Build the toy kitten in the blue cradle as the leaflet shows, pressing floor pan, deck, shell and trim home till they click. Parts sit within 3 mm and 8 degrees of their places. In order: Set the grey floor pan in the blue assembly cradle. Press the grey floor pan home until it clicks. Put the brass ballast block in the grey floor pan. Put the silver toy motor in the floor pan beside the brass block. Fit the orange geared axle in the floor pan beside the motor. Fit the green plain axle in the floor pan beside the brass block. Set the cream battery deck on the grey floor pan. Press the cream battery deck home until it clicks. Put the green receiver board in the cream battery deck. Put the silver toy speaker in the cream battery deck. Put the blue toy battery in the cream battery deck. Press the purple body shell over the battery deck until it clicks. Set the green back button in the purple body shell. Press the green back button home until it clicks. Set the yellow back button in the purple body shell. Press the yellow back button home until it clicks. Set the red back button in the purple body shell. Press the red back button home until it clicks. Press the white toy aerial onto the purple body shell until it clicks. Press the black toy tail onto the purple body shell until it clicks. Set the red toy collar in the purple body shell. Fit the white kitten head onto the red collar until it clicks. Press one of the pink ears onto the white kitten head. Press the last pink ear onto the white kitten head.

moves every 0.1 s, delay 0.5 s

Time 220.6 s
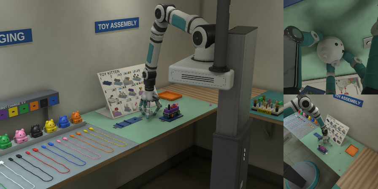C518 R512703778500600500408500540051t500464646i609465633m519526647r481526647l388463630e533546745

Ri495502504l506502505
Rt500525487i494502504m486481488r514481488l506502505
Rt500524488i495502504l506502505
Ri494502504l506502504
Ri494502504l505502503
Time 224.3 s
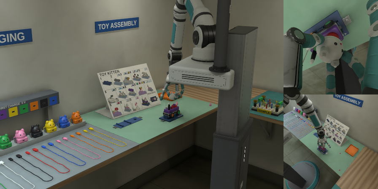C518 R550674773500600500576500435043t500469645i589471645m516523646r483523646l410471645e559515740

R502500499
R503502498
R502504498
R501505499500500501500
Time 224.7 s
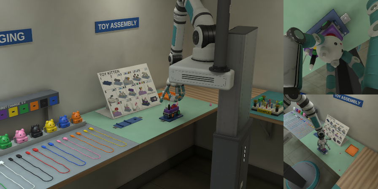C518 R551678773501600500571499430043t500469645i589471645m516523646r483523646l410471645e559518742

R500507500
R501508499
R501508499
R500506499
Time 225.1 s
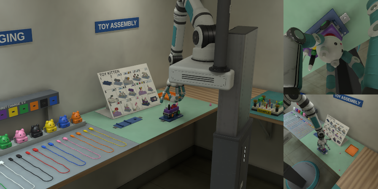C518 R552679772501600500571499430043t500469645i589471645m516523646r483523646l410471645e559519743

R500503499
hold
hold
Rt500532481m481474481r518474482
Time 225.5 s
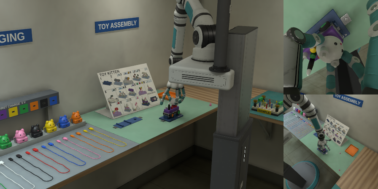C518 R552682772500600500571500430043t500469645i589471645m516523646r483523646l410471645e559521744

Rt500534479m480473479r519472480
R501504499
R501507499m480473479
R500509499
R500512499t500535478m481473480r521473480
R501513499
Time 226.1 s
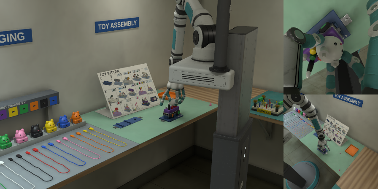C518 R551683772500600500571500430042t500469645i589471645m516522646r483523646l410471645e559522745

R501514499
hold
hold
R500508499
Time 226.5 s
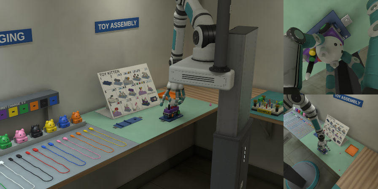C518 R551684772500600500571500430042t500469645i589471645m515523645r483523646l410471645e559523746

R500506498
R501506499
R501506499
hold
hold
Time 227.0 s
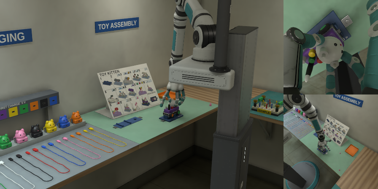C518 R552685772500600500571500430042t500469645i589471645m515523645r483523646l410471645e559525746

R500503499t500519491m490485492r511485492
R500500499t500501500m500499500r500499500
R501500499t500499500m500501500r500501500
hold
Rt500500499m500500499r500500499
R500499499
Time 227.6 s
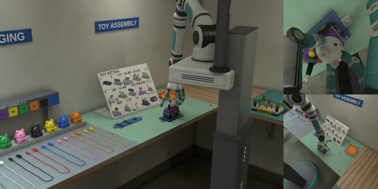C518 R551685772500600500571500430042t500469645i589471645m515523646r483523646l410471645e559524746

R500495499t500498500m501502500r499502500
R501488499t500498500m501502500r499502500
R501478499i503499499m502502500l497499499
R501472498t500498501i513496492m504504501r498503501l488496493
R500475498i516495490r498503501l487496492
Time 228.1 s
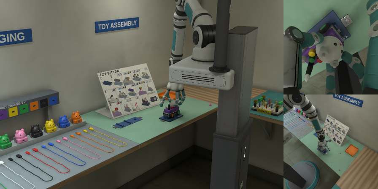C518 R552685772500600500571500430047t500466645i589471645m516524646r481525646l410471645e559524746

R500481499i516495489l487496492
R500490500t500500501i512496491l488496491
Ri508497493m501501500l490497492
R501500499l495499496
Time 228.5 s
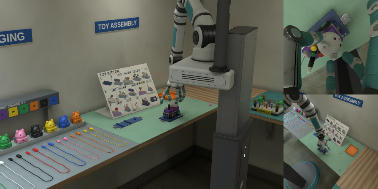C518 R552678772500600500571500430051t500464645i591470645m518526646r480526646l409470644e559520743

Rr500501500l496499496
Rl497499497
Ri501500499
R501497501t500504500m498497500r502497500
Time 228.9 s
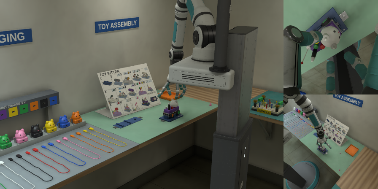C518 R551672772500600500571500430056t500463646i609465633m521529647r479529647l392465634e561513739

R501492504500499500500t500507500m496494500r504494500
R501492513500495500500t500505500m494492500r504494500
R502497526500491500500t500505500m497496500
R505502537500484500500t500505500m497496500r503496500
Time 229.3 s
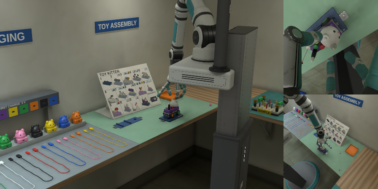C518 R552672772500600500571500430057t500463647i612464630m521530647r479530647l388464630e561513739

R508504545500474500500t500504499i499500501m499498499r502497499l501500501
R510503549501468500500t500501500i501500500m500499500r501499500l500500499
R511503551501468500500t500501499m499499499r501499499l501500500
R511508551500470500500t500505498i498501502m497496498r503496498l502501502
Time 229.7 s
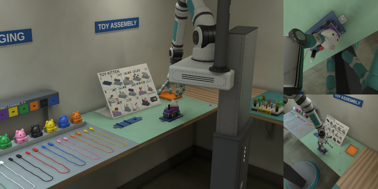C518 R552670776500600500575500434045t500469647i612464629m517524647r482525647l387463629e561512739

R511517549500471500500t500501500i499500500m500499500r500499500l499500499
R509525546501471500500t500503499i498500502m498497499r502497499l501500501
R507530543501471501500t500506498i494502505m497495498r503495498l505502504
R504532535501473501500t500498501i501500499m501501501r499501501l499500499
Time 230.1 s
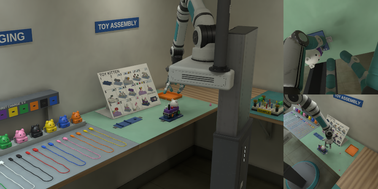C518 R555671797500600500595500467038t500473646i613463629m516522646r484522646l388464630e564520745

R502531526501476500500l498499498
R500525516502482500500l497499498
R500518506i502499498r499502501l498499499
R500510501501498500500
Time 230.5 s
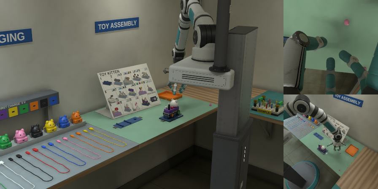C518 R560680818500600499599500511032t500476645i612464630m514519645r486519645l389464630e568536753

R500504500
R500500499
hold
hold
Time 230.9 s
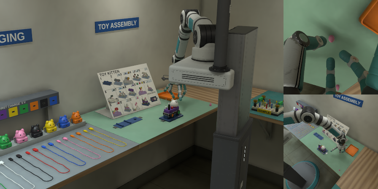C518 R561693828500600499591500541035t500474646i612464629m515520646r485521646l387463629e569555759

hold
R501503498t500501500m499499500r501499500
R501508498t500505500m497496500r503496500
R501514498
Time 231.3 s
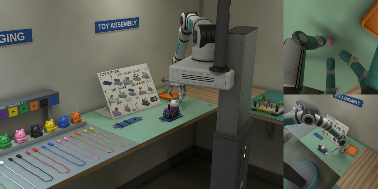C518 R561695829500600500591500542036t500474646i612464629m515521646r485521647l388464630e569558759

R500517499t500505500m497496500r503496500
R500515498t500505500m497496500r503496500
R500510498t500505500m497496500r503496500
R501505498t500505500m497496500r503495500
R501501499t500505500m497496500r503495500
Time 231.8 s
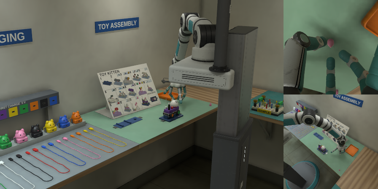C518 R561697828500600500591500541031t500477646i612464629m514519647r486519647l388464630e569559759

Rt500505500m497496500r504496500
Rt500505500m497496500r504495499
Rt500499500m499499499r505495499
Rt500502498m498497498r502498498
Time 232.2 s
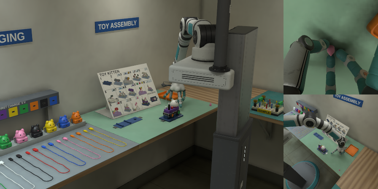C518 R561704828500600500591500541020t500483646i612464629m511514647r489515647l388464630e569565760

Rt500506497i498501502m497495497r504496497l501500501
Rt500510495i496501504m495494496r504495496l504501504
R500498498t500510495i494502505m495493496r505494496l507502506
R500493499i494502505l507503506
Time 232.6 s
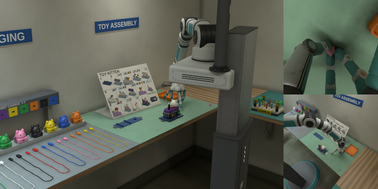C518 R561703828500600500591500541012t500487647i612464629m508512648r491511648l388464630e569566760

R500485498i494502505r504493496l506502505
R499473492500499500500i494502505l506502505
R497462485500498500500i494502504l506502504
R494454477500497500500i494502504l504501502
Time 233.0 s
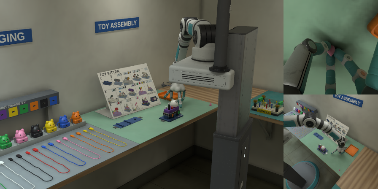C518 R561704828500600500591500541010t500487647i610464631m508511647r492510647l390464632e569566760

R492453470500496500500i494502504l502501501
R489457462500492500500i493502504l504501503
R487465456499488500500i493502504l506502504
R487475450499484500500l504501502
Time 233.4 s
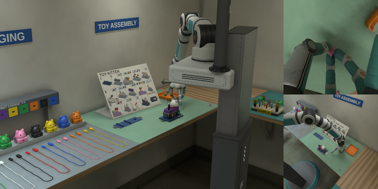C518 R561696826500600500591500542010t500487647i603467637m508511647r492510647l398467638e568559759

R489484445499481500500i495502502l499500499
R492491442499480500500m496492496l500500499
R494494443500481500500l502501501
R494496449500483500500
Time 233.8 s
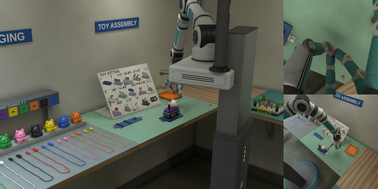C518 R556677812500600501586500551010t500487647i595469642m508511647r492510647l402468641e566535753

R493499459499486500500m496492495l505501502
R495505476499492500500
R499510491
R501508498
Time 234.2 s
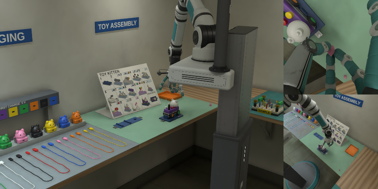C518 R551671789500600500569500573010t500487647i589471645m508511647r492510647l405469642e562519744

R501503500
hold
hold
R500502499
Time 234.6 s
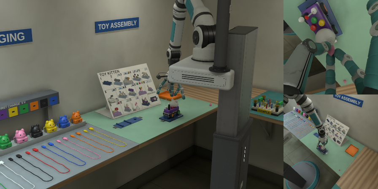C518 R548672775500600500555500583010t500487647i589471645m508510647r492510647l410470645e559514739

R500505499
R500507499
R501506499
R501503499
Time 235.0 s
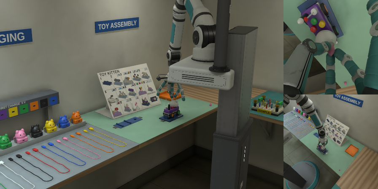C518 R549674775500600500555500583010t500487647i589471645m508511647r492510647l411470645e559515740

hold
hold
Rt500516490i503499499m493488492r507489492l497500499
Rt500523483m488482486r512483486
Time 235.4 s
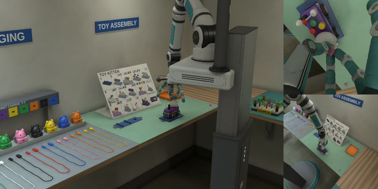C518 R548676775500600500556500583010t500487647i589471645m508511647r492510647l411470645e558517741

R500502499t500525481i501499500m487480484r513481485l499500500
R500504499t500525482i499500501
R501506499i498501501l502500501
R501507499
hold
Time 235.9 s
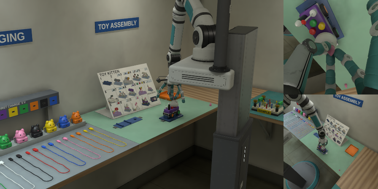C518 R548677775500600500556500583010t500487646i590471645m508510647r492510647l410470645e558518742

Rt500524483i499500500m486481485r514482485l501501500
R501504499
R501503499
R501503499
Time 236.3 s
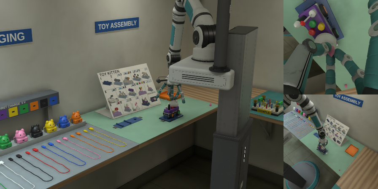C518 R548677775500600500556500583008t500489646i591470645m508510646r493509646l409470644e558519742

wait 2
R501501499t500513492m493490493r507490493
R501500499t500499500m500499500r500499500
R501500499m500501500r500501500
Rm500501500r500501500
Rt500500499r500501499
R501499499m500501499r499501499
R501494499t500498499m501501499r499502499
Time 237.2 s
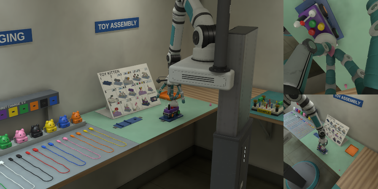C518 R548677775500600500556500583008t500488646i589471645m508510646r493510646l411471645e558518742

R501487499m501501499
R500483499t500499500m501501500
R500482499i511496494r499501501l489496494
R501489498t500499501i513496492r499501501l484495491
R501496499i516495490
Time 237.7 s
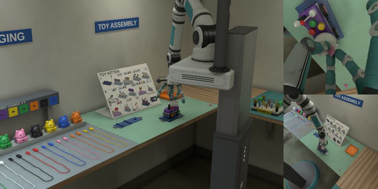C518 R548677775500600500556500583013t500486646i589471645m509512647r492511646l411471645e558518742

Rt500499501i514495490l488496491
R500499500i511497492l491497493
Ri507498495l493497494
Ri504499497
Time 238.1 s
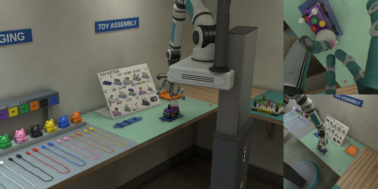C518 R548671775500600500556500583016t500484645i591470644m509513646r491513646l409471644e559514739

R502496501t500496500m503503500r497503500
R505491503500501500500t500493500m505506500r495506500
R514491511500504500500t500492500m505507500r495507500
R527495522500507500500m504506501
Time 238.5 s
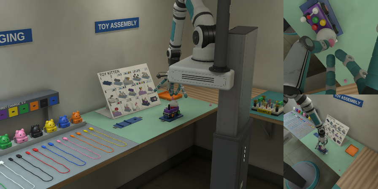C518 R548670775500600500556500583017t500483647i609464632m509513646r490513646l392465633e559513738

R538500530500507500500t500497500
R545504534500505500500
R549506534500503500500
R551505533501502500500l500500499
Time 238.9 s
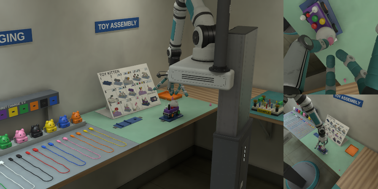C518 R549668776500600500556500583023t500480647i613464629m511515646r488516646l388463630e560512738

R552504532501502500500
R551505532500503500500l499500499
R549511531l496499496
R546519532501501499500l496499496
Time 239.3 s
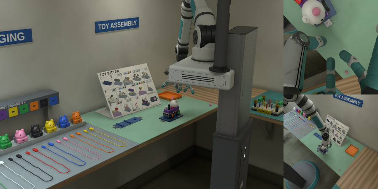C518 R564668787500600500563500577036t500474647i613464629m515521647r485521646l388463630e570515742

R544525532
R542528531
R539530528501501499500l498499498
R534530523
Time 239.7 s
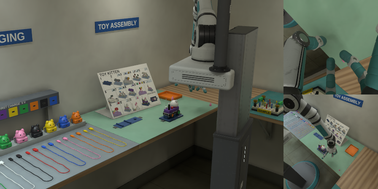C518 R587671802499600499566501575036t500474647i613464629m515521647r485521646l390464632e584522747

R524527515501501500500
R511521506l497499497
R502513501
R499505499
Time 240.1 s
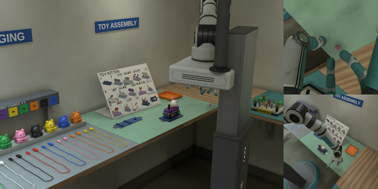C518 R607681816500600499567501574036t500474647i613464629m515521647r485521646l390464631e595539754

hold
hold
hold
hold
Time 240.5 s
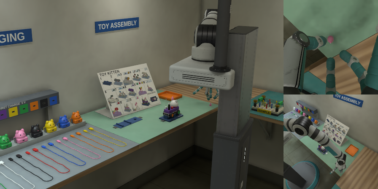C518 R618693823499600500568501573036t500474647i613464629m515521647r485521646l389464631e600555756

hold
R499499500
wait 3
R500503498t500504500m498497500r502498500l498500498
R501508497500501499500t500505500m497496500r503496500
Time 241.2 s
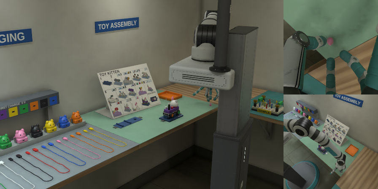C518 R617695823500600500568500573036t500474647i613464629m515521647r485521646l389464631e600556756

R501514497t500505500m497496500
R500518498t500505500m497495500r503496500
R500516499t500505500m497495500r503496500
R500511499t500505500m497495500r503496500
R500504499500500500500t500505500m496495500r503496500
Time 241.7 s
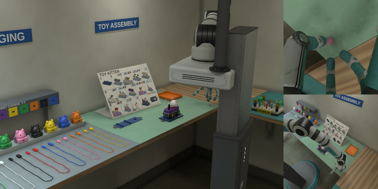C518 R617695823500600500568500573035t500475647i613464629m515521647r485521646l389464631e600557757

R500500499t500505500m496495500r503496500
Rt500505500m496495499r503496500
Rt500505500m495494499r503496500
Rt500502499m497497498r501498499
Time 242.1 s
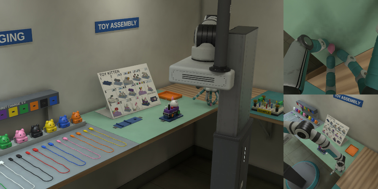C518 R618702822501600500569500573023t500481647i613464629m512515647r488516647l390465632e600563757

Rt500505496i499500501m496495496r503496497l499499498
Rt500509494i496501504m494493494r504494495l502500501
Rt500510494i493502506m494492494r505494495l505501504
R499499498i493502506l505502504
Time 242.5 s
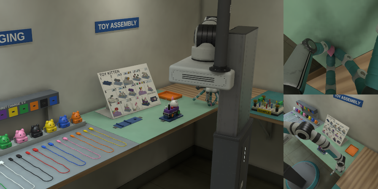C518 R618703823501600500569500573013t500486647i613464629m509511648r491512647l390465632e600564757

R499493499i494502505m495493496l504501503
R499485498t500508496i494502505m496494496r504495497l502501502
R494473493500501500500t500506497i494502504m496495497r503496498
R488465486500503500500i496501503
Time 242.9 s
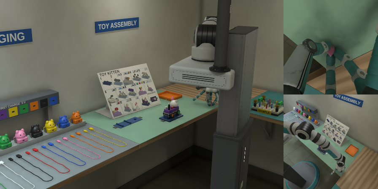C518 R618704822501600500569500573010t500487647i612464630m508510647r492511647l392465634e600564757

R481459479500505500500t500507496r503495497
R475457473500506500500i497501502m496494496r504494496
R469460470500506501500i499500500r504495497l501500500
R465467468499505501500t500508496
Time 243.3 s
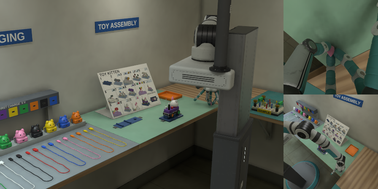C518 R617701822501600500569500573010t500487647i604466637m508510647r492511646l400467640e600561757

R461475466499503500500t500509495i499501501m495493496r504494496l502501501
R457481465i495502503l505502503
R456486464500501500500t500508496i495502503l506502503
R456490463500502501500i499500500
